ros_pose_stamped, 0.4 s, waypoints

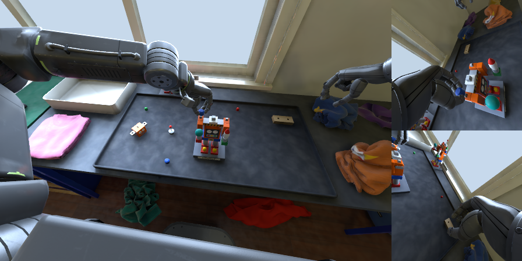R 499 -324 282, 0 0 -100, 87 50 0, 19, tips 13 23 104, 20 55 106, 5 55 105, -8 34 55, -18 33 50. L 462 40 223, 0 0 -100, -72 70 0, 12, tips 13 -28 104, 20 -53 105, 5 -51 104, -8 -35 48, -18 -35 43. Base. Camera 128 9 554, 61 9 -79, 14 -99 0
right_pose: {position: {x: 0.4994, y: -0.3242, z: 0.2824}, orientation: {x: -0.502, y: -0.865, z: 0.001, w: 0.002}}
right_gripper: {position: 0.0193}
right_thumb: {thumb_x: 0.0126, thumb_y: 0.0233, thumb_z: 0.1043}
right_index: {index_x: 0.0197, index_y: 0.0553, index_z: 0.1057}
right_middle: {middle_x: 0.0053, middle_y: 0.0550, middle_z: 0.1049}
right_ring: {ring_x: -0.0080, ring_y: 0.0336, ring_z: 0.0555}
right_little: {little_x: -0.0180, little_y: 0.0330, little_z: 0.0501}
left_pose: {position: {x: 0.4622, y: 0.0404, z: 0.2230}, orientation: {x: -0.389, y: 0.921, z: -0.001, w: 0.000}}
left_gripper: {position: 0.0115}
left_thumb: {thumb_x: 0.0127, thumb_y: -0.0278, thumb_z: 0.1036}
left_index: {index_x: 0.0202, index_y: -0.0525, index_z: 0.1048}
left_middle: {middle_x: 0.0049, middle_y: -0.0513, middle_z: 0.1044}
left_ring: {ring_x: -0.0083, ring_y: -0.0353, ring_z: 0.0476}
left_little: {little_x: -0.0184, little_y: -0.0352, little_z: 0.0428}
base: {forward: 0.0000, left: 0.0000, turn_left: 0.000}

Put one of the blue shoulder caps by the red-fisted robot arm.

right_pose: {position: {x: 0.4992, y: -0.3241, z: 0.2829}, orientation: {x: -0.502, y: -0.865, z: 0.001, w: 0.002}}
right_gripper: {position: 0.0189}
right_thumb: {thumb_x: 0.0128, thumb_y: 0.0240, thumb_z: 0.1038}
right_middle: {middle_x: 0.0052, middle_y: 0.0549, middle_z: 0.1047}
right_ring: {ring_x: -0.0080, ring_y: 0.0337, ring_z: 0.0537}
right_little: {little_x: -0.0177, little_y: 0.0330, little_z: 0.0483}
left_pose: {position: {x: 0.4612, y: 0.0410, z: 0.2190}, orientation: {x: -0.388, y: 0.922, z: -0.015, w: 0.000}}
left_gripper: {position: 0.0000}
left_thumb: {thumb_x: 0.0138, thumb_y: -0.0398, thumb_z: 0.0996}
left_index: {index_x: 0.0190, index_y: -0.0454, index_z: 0.1024}
left_middle: {middle_x: 0.0053, middle_y: -0.0453, middle_z: 0.1018}
left_ring: {ring_x: -0.0084, ring_y: -0.0346, ring_z: 0.0484}
left_little: {little_x: -0.0179, little_y: -0.0343, little_z: 0.0435}
base: {forward: -0.0001, left: 0.0000, turn_left: 0.000}
